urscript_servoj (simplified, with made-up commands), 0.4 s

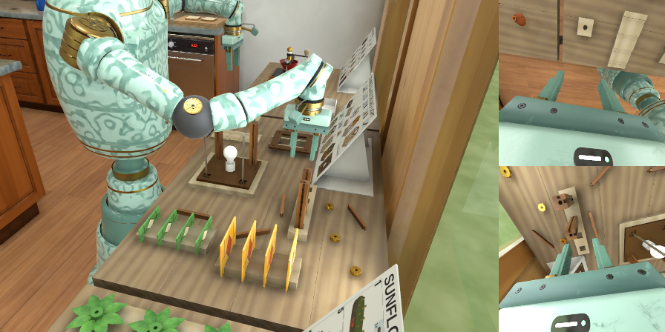R joints 69 26 -50 72 110 -136 4, 570 -223 1001, -1 1 -100, -99 17 2, 40. L joints 97 95 -93 133 123 -108 -121, 305 400 1042, 2 1 -100, -24 -97 -2, 64. Torso joints 375. Base. Camera 502 -1088 1468, -7 86 -51, 99 10 3
right: servoj([1.2058, 0.4468, -0.8711, 1.2515, 1.9143, -2.3730, 0.0687])
right: rq_move(163)
left: servoj([1.6952, 1.6496, -1.6198, 2.3242, 2.1419, -1.8876, -2.1079])
left: rq_move(106)
set_torso([0.375])
set_base([0.000, 0.000, 0.0000])

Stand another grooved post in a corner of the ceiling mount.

right: servoj([1.1903, 0.4201, -0.8254, 1.1435, 1.7850, -2.3033, -0.0813])
left: servoj([1.6949, 1.6490, -1.6200, 2.3230, 2.1425, -1.8877, -2.1084])
set_base([0.000, 0.000, 0.0001])
